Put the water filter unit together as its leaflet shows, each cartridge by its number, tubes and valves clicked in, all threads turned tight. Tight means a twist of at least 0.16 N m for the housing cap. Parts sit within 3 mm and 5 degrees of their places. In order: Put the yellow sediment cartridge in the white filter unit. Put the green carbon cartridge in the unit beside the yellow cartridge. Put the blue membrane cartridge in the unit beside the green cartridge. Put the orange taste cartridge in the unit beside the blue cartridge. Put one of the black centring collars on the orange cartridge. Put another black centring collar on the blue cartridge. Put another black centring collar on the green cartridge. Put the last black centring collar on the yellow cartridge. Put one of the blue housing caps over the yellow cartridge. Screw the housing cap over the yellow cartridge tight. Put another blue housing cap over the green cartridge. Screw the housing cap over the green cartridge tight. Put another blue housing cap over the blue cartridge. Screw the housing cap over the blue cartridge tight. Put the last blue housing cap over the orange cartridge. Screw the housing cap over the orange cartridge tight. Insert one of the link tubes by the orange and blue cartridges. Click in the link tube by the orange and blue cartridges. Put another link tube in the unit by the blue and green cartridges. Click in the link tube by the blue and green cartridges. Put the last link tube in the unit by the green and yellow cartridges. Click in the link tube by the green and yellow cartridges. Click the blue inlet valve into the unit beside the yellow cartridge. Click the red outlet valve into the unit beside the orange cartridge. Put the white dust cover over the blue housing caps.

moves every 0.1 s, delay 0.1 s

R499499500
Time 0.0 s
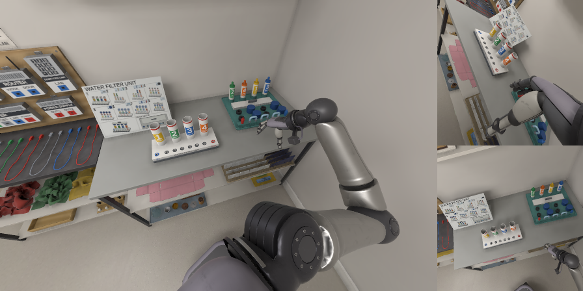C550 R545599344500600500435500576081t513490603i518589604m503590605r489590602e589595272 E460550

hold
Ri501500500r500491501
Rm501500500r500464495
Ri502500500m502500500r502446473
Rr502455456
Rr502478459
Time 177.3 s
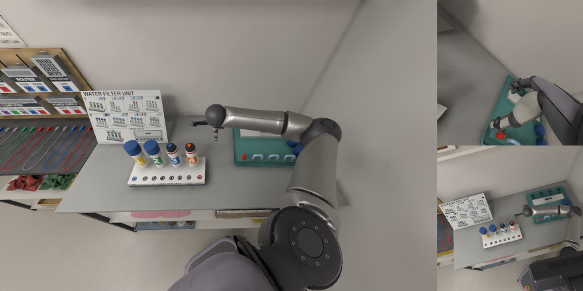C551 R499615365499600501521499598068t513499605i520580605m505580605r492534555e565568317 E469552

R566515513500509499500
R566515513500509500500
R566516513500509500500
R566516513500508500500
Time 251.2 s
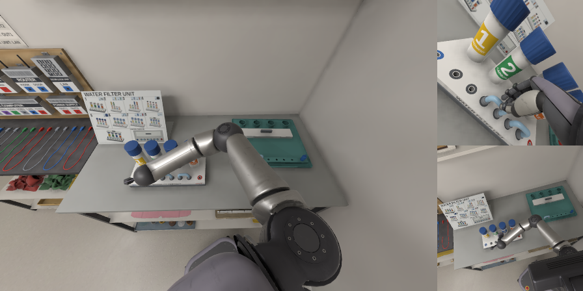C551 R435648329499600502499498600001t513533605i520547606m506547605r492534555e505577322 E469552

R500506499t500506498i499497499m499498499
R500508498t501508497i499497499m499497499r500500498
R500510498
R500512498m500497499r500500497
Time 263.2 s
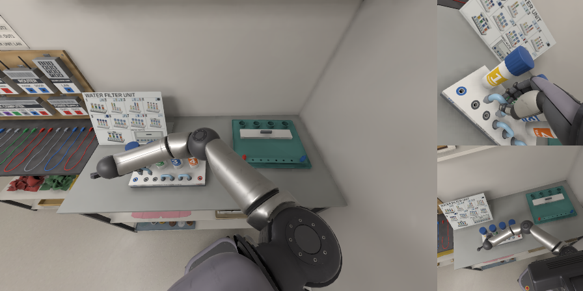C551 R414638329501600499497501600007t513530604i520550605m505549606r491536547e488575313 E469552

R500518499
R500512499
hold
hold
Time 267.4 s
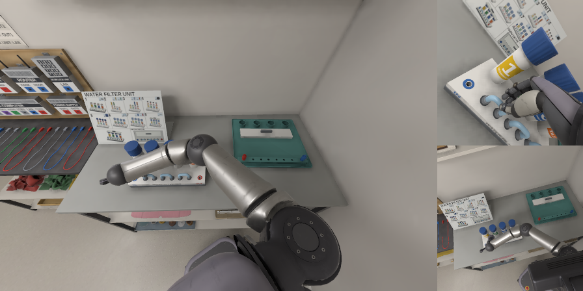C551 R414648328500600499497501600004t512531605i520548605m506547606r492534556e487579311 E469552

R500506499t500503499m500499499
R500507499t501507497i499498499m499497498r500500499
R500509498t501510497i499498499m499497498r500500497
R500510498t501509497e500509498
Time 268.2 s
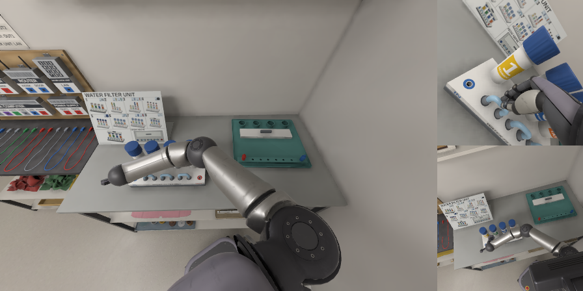C551 R413649329500600500497500600000t512535605i519544605m505544604r492534553e486581311 E469552

R499501501500500500500r500501498
hold
hold
hold
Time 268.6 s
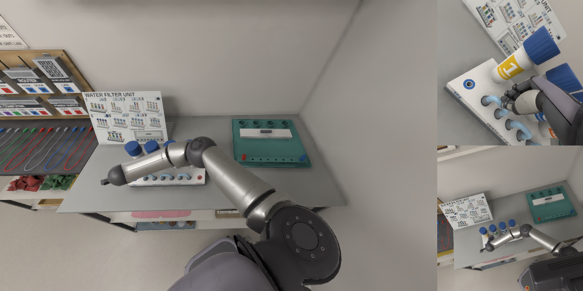C551 R413649329500600500497500600000t512535605i520543605m505544605r492535550e486580311 E469552

hold
hold
R500495500i500499500
R502488499t501501499i500505501m500503500r500499502
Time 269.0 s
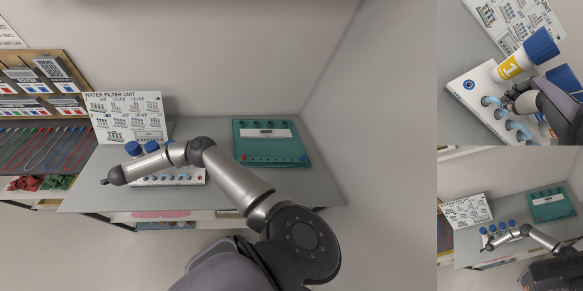C551 R413649329500600500497500600000t512536605i520543605m505544605r492535550e486580311 E469552

R510484494500501500500t501488501i501513501m500513501r500499504
R520484487500502500500t500480500i501515500m500517500r500499505e516490513
R535487480500505500500t500481500i500515500m500515500e525492517
R547490476500507500500e531493519
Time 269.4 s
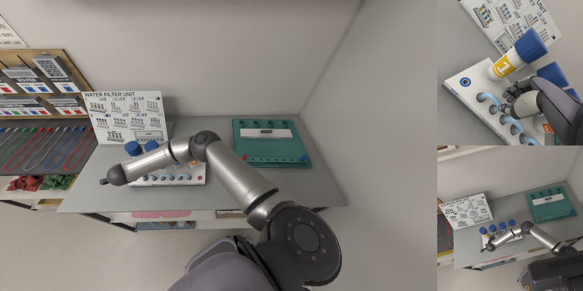C551 R418644326500600500498500600019t513525605i521556605m505556605r492534554e489577313 E469552

R557492475500510499500r500500501e535493520
R562495477500512499500
R566496481500513499500
R568496486500514499500e543498515
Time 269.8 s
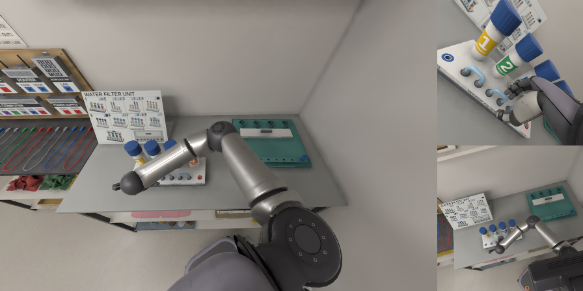C551 R437641319499600500510500600033t513517604i520562605m505562605r492534555e500574320 E469552

R569497492500515499500e547499513
R569497498499516499500e550500511
R568498505499516499500e554498508
R568498512500516499500e558497505
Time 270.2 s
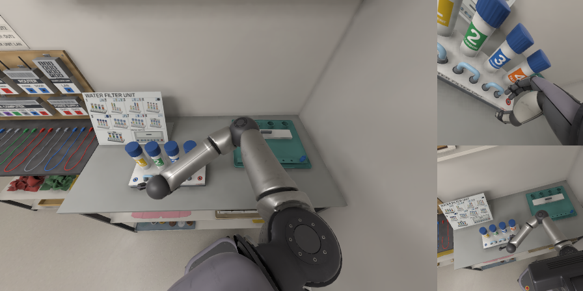C551 R460641317499600500527500596033t513516604i520562605m505562605r492534555e516574325 E469552

R566497519500516499500e562494501
R564498525500516499500
R559497531500515499500
R556496536500515499500
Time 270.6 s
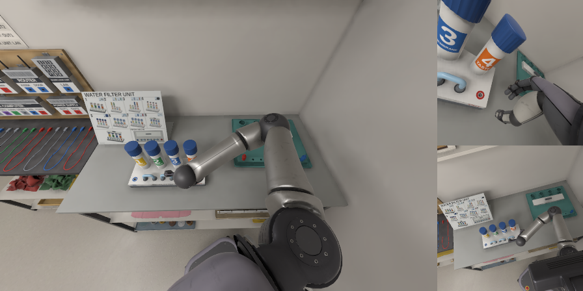C551 R483640324500600500545500590033t513516604i520562605m505562605r492534555e537572326 E469552

R553496541500514499500e556496483
R550495544500513500500
R546496543500510500500
R541495538500508500500
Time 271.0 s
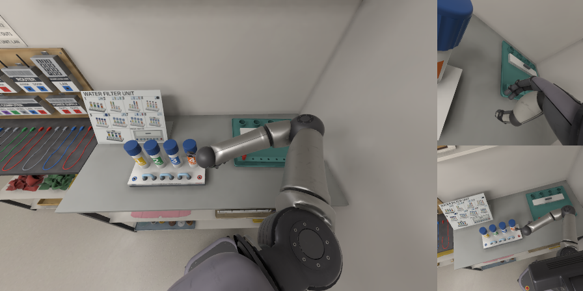C551 R501637339500600500558501581033t513516604i520562605m505562605r492534555e556569321 E469552

R533496528
R525497518501503499500
R514498509
hold
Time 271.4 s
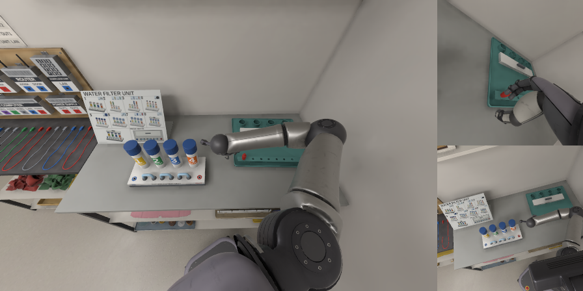C551 R512636348500600500563500578033t513516604i520562605m505562605r492534555e567568315 E469552

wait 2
R500499499
hold
R500501499
R499508499e500508500
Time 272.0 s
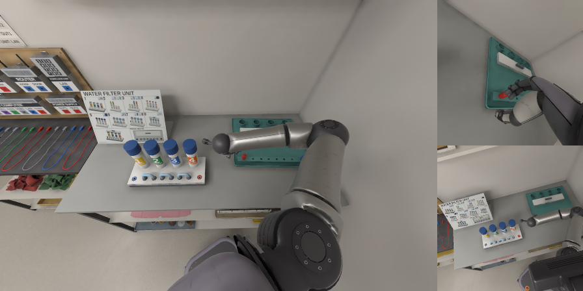C551 R513636349500600500563500577033t513516604i520562605m505562605r492534555e568568315 E469552

R499517499e500517500
R499526500e500525500
R499531500e500529500
R499531500e500529500
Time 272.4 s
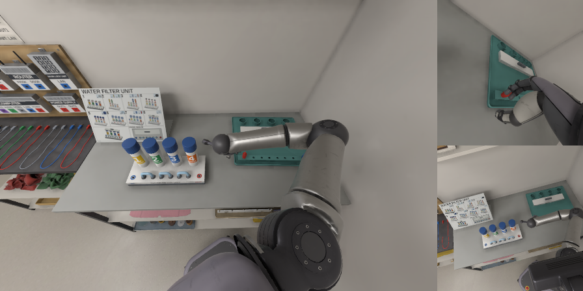C551 R513637349500600500563500577033t513516604i520562605m505562605r492534555e568568315 E469552

R499530499e500529500
R500527499e501528499
R500521499e503527498
R500513499e501519499
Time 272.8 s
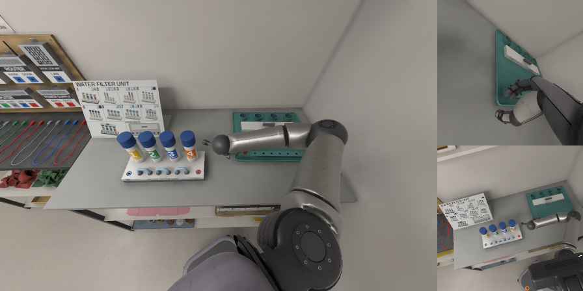C551 R513637349500600500563500577033t513516604i520562605m505562605r492534555e568568315 E469552

hold
hold
R499500499
hold
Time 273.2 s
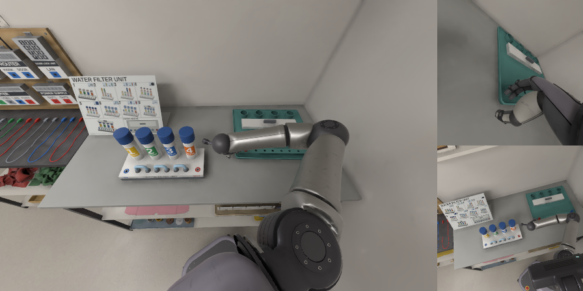C551 R513636349500600500563500577033t513516604i520562605m505562605r492534555e568568315 E469552

hold
R501490500
R504481500500501500500
R512473501500503500500
R522472501500505500500
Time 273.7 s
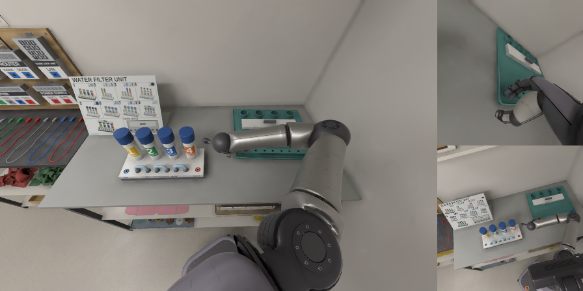C551 R514634349500600500563500577033t513516604i520562605m505562605r492534555e569568314 E469552

R537474503500508500500
R549479504500510500500
R559485505500512500500
R563491505500513500500
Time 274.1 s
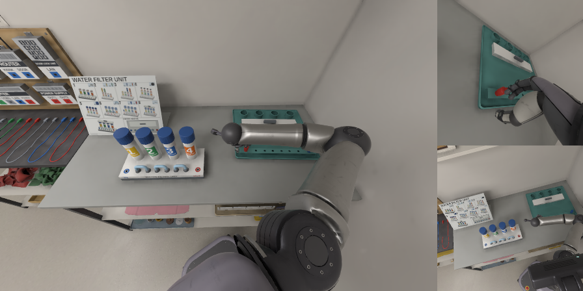C551 R525625350500600500570500572033t513516604i520562605m505562605r492534555e578568306 E469552

R565494505500515500500
R566496505500516499500
R566498506500517499500
R566499506500517499500
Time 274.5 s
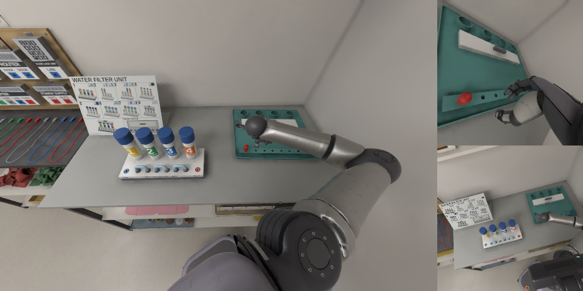C551 R547622352499600500581501559033t513516604i520562605m505562605r492534555e589573293 E469552

R566499506500517500500
R566499506500516500500
R566499506500516500500
R566500505500515499500
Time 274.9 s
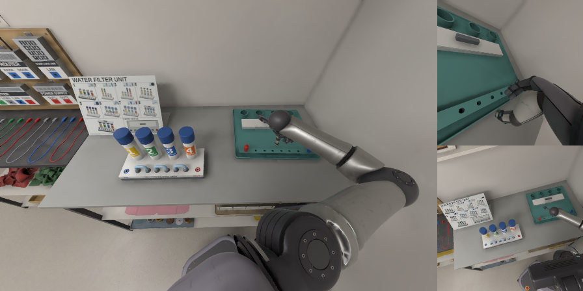C551 R570622355499600500591501542033t513516604i520562605m505562605r492534555e593577283 E469552

R566500505500514499500
R565501506500513499500
R561504505500511499500
R553506505500509499500
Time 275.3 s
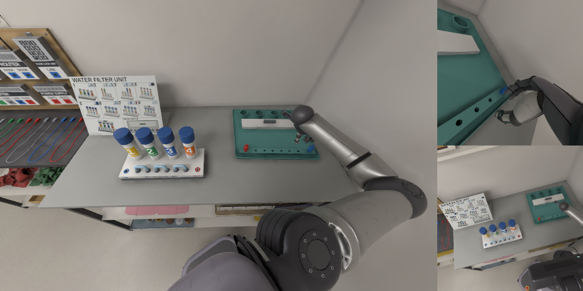C551 R593622357499600499597501525033t513516604i520562605m505562605r492534555e595579279 E469552

R539510503500506499500
R525512502
R512509501
hold
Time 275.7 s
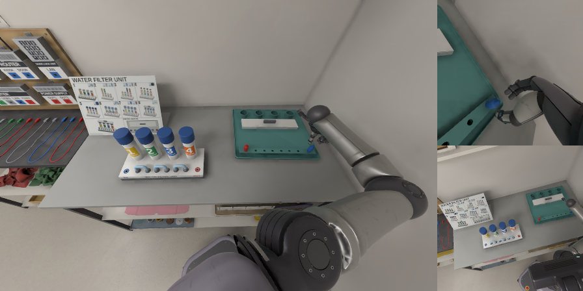C551 R608626359499600499599501517033t513516604i520562605m505562605r492534555e595578279 E469552

hold
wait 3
R498499500
R497499500
hold
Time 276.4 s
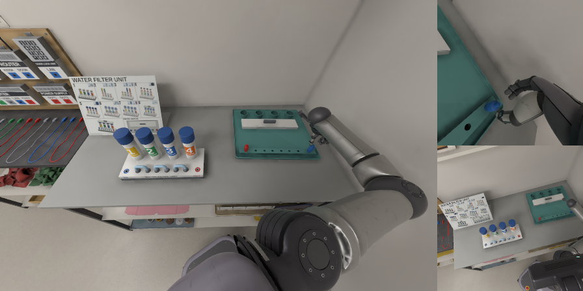C551 R610627359500600499599500517033t513516604i520562605m505562605r492534555e595578279 E469552

hold
hold
R500505500501500500500
R500512501
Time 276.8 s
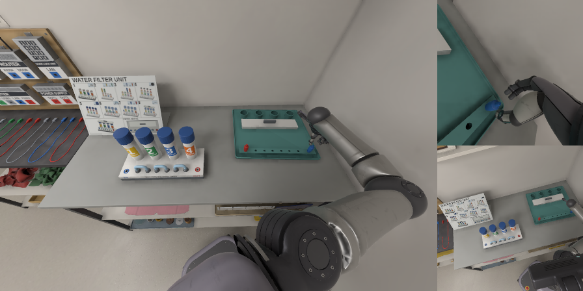C551 R609627359500600499599500517033t513516604i520562605m505562605r492534555e595578279 E469552

R501516500
R500517500
R499516500
R499515500
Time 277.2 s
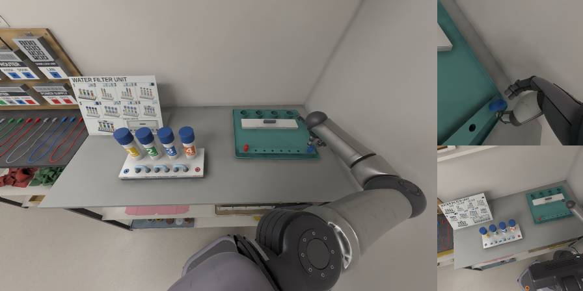C551 R610632359500600500599500517033t513516604i520562605m505562605r492534555e595579279 E469552

R499510500
hold
hold
Rt500504500i500495500m500496500
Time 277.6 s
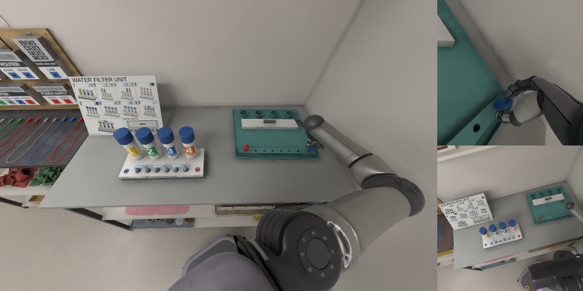C551 R610636359500600500599500517033t513516604i520562605m505562605r492534555e594578280 E469552

Rt500505500
Ri500495500m500495500
Rt500504500i500494500m500495500
Rt500503500i500494500m500495500
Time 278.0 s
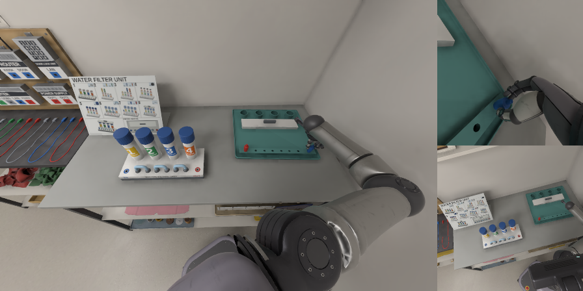C551 R610636359500600500599500517024t513521604i520557605m505557605r492534555e594578280 E469552

Rt500503500i500494500m500495500
Rt500504500i500494500m500495500
Rt500499500i500494500m500497500
Rt500503499i500498499m500499499
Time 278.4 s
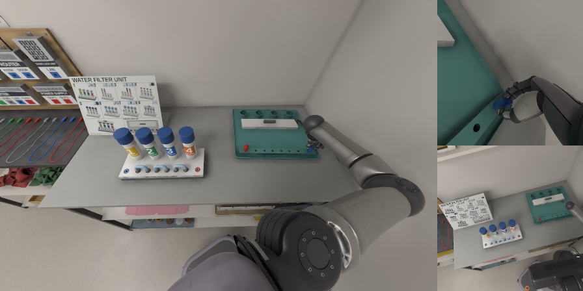C551 R610636359500600500599500517017t513523605i520552606m505553606r492534555e594578280 E469552

Rt501508498i499497498m500498498r500500498
Rt501512497m500498498
Rt501509498m500498499r500500497
Ri499496499m500497499
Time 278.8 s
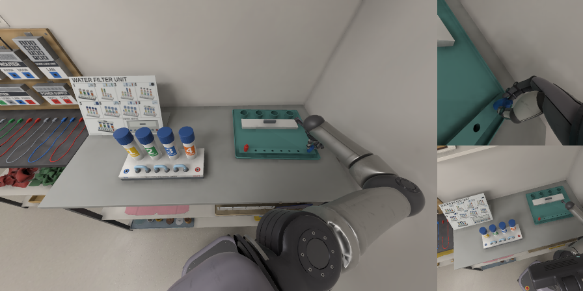C551 R610636359500600500599500517016t513524604i520552605m505553605r492534554e594578280 E469552

Ri499495499m500496499r500500498
Rr500500498
hold
Rr500500498
R499494499
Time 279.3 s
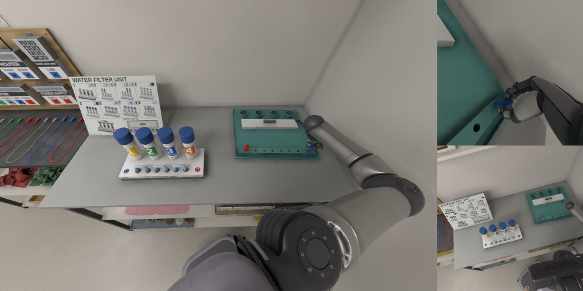C551 R610636359500600500599500517016t513524604i520551606m505553605r492534551e594578280 E469552

R499486499r500500498
R496481499
R489481499
R477483497500499500500r500501499
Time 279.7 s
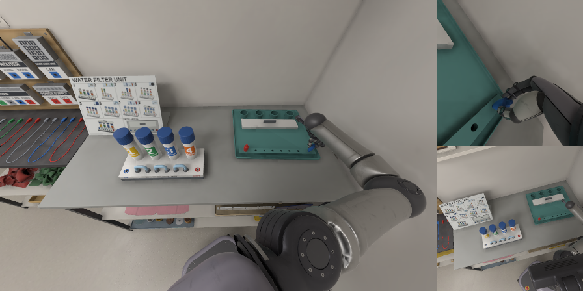C551 R609632359500600500599500517016t513524604i520551606m505553605r492534549e595578279 E469552

R463484495500497500500
R450484493500494500500
R441484491500491500500
R436483491500488500500t500509498i499494498m500496499r500501499
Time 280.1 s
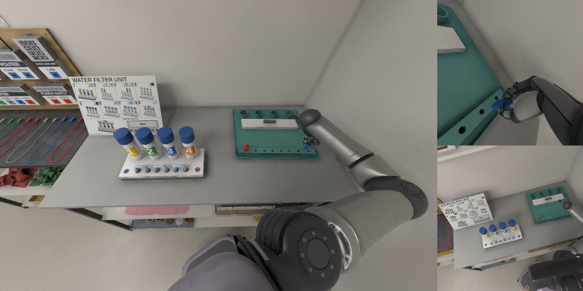C551 R599627358500600501598500520016t513524604i520551606m505553605r492535548e595578279 E469552

R434482491500486500500t500510497m500495498
R434481491500485500500
R434481491499485500500t501511497
R434480491499484500500
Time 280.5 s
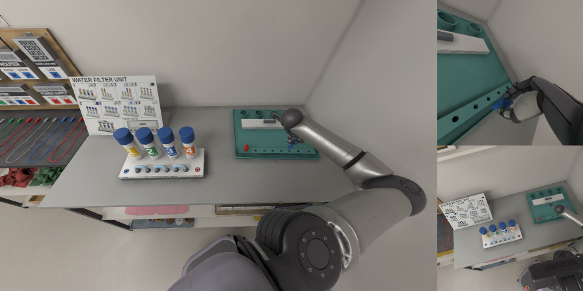C551 R577621354500600501594500535015t512524604i520551605m505553605r492536547e594578281 E469552

R434480491499483500500
R434479490500482501500
R434479490500481501500
R435478490500481500500
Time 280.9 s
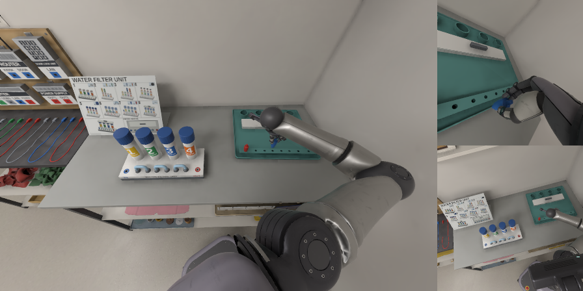C551 R554614351500600500585500553015t512524604i520551605m505553605r492536547e591575288 E469552

R435478491499480500500
R435477491499480500500
R435477491500480500500
R435477490500479500500
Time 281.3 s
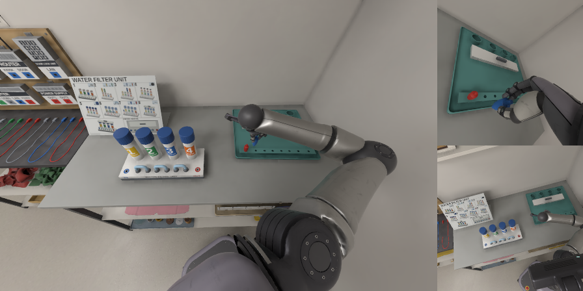C551 R532607348500600500570500571015t512524604i520551605m505553605r492536547e584568300 E469552

R436477490500479501500
R436477490500479501500e463478528
R436477490500479500500e461478526
R435477490500478500500
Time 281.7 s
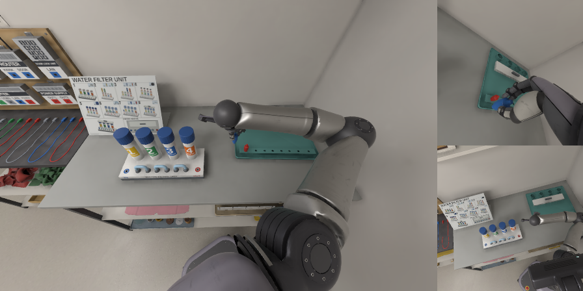C551 R510599345500600500551500586015t512524604i520551605m505553605r492536547e573560310 E469552

R435477490499478500500
R435477490500478501500e457471514
R435478490500478501500e456473511
R435478490500478500500e455477509
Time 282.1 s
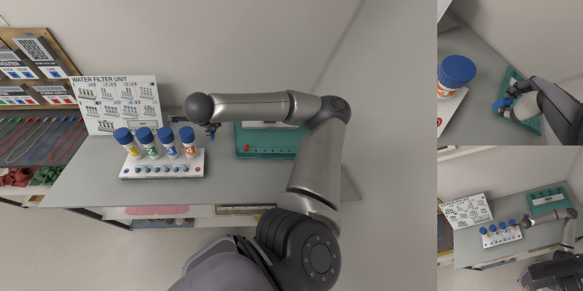C551 R488591341500600500527500596015t512524604i520551605m505553605r492536547e557551318 E469552

R435479490500478500500
R435480490500478500500
R434481490500479501500
R434483490500479501500e452491501
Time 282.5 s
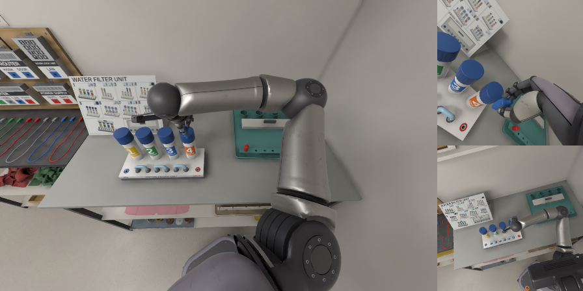C551 R466584338501600500501500600015t512524604i520551605m505553605r492536547e541543320 E469552

R433484490500479501500e451494499
R433488490501479501500e450497497
R432491490501480501500e449499494
R432496490501481501500e448502492
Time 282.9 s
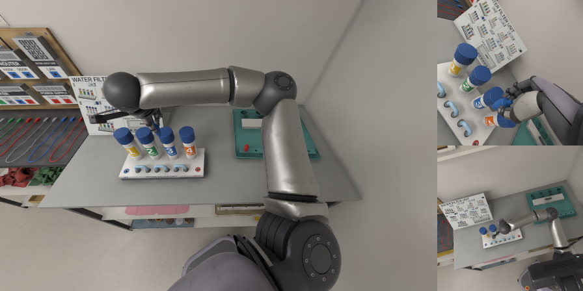C551 R443579335500600499476501597015t512524604i520551605m505553605r492536547e524540320 E469552

R432501490500482501500e448506490
R434510490500482501500e449510488
R437519491500482500500e451517487
R443531492501483500500e456523488
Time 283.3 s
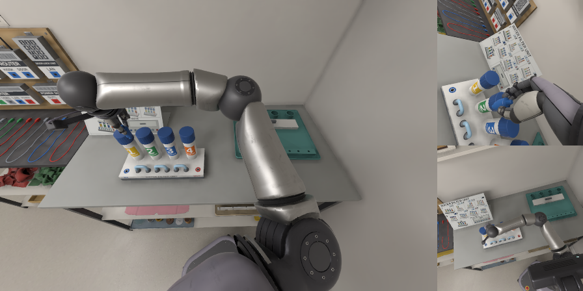C551 R420579331500600499455501589015t512524604i520551605m505553605r492536547e506542316 E469552

R451542493501484501500e463527491
R460552495501486501500e472531494
R470559497500486501500e480534498
R479562498500488501500e486534500
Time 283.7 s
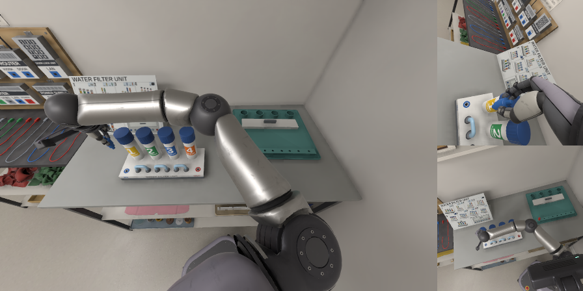C551 R402591329501600500438501579015t512524604i520551605m505553605r492536547e492550312 E469552

R487561499500489501500e491533502
R493553499501492501500e495527502
R497541499e496520501
R499528499e498516501
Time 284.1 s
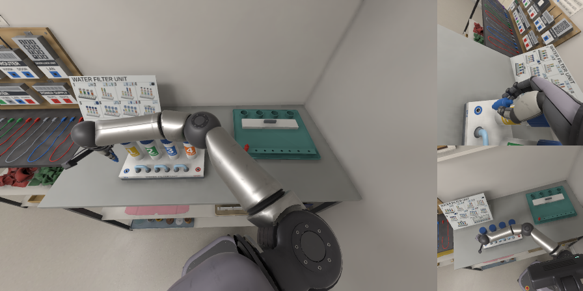C551 R395612328500600500428501570015t512524604i520551605m505553605r492536547e488561312 E469552

R500520499e497510500
R500512499500500500500e499508500
Re500505500
hold
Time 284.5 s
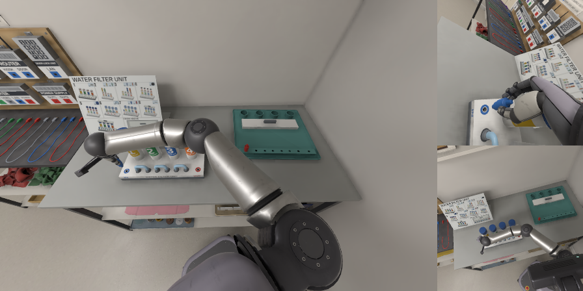C551 R395621328500600500427500569015t512524604i520551605m505553605r492536547e487565312 E469552

hold
Rt502511497
hold
hold
